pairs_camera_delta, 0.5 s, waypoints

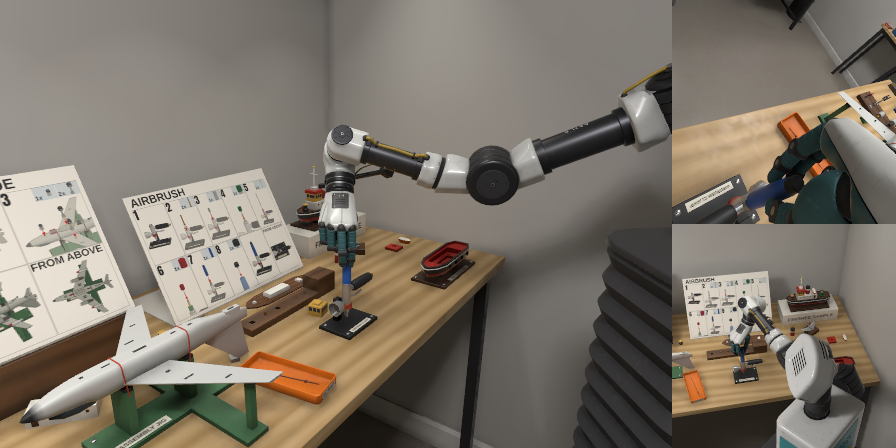R 21 72 1011, 0 95 31, -3 31 -95, 10, tips 15 33 124, 24 58 125, 6 58 125, -10 40 64, -21 39 58. Base. Camera 538, 0 -95 -31

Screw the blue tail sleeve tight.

position x=+1 y=+0 z=+0 rotation rx=-0.1 ry=+26.9 rz=+8.5 grip=-10 thumb thumb_x=+2 thumb_y=+17 thumb_z=-6 index index_x=-2 index_y=-9 index_z=-3 middle middle_x=-1 middle_y=-9 middle_z=-4 ring ring_x=+0 ring_y=+0 ring_z=-6 little little_x=+1 little_y=+0 little_z=-4
